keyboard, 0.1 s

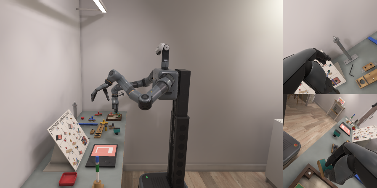R -237 607 2053, 0 100 -1, 12 -1 -99, 6, tips 17 36 123, 25 58 124, 6 59 124, -14 43 57. L -306 381 1591, 0 100 0, 99 0 13, 96, tips 17 13 122, 29 -106 123, 6 -107 125, -18 -107 121. Base. Camera 716, 1 20 98, 100 -3 0

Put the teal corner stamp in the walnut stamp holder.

R> r1 w4 q4 x6 thumb 0 2 0
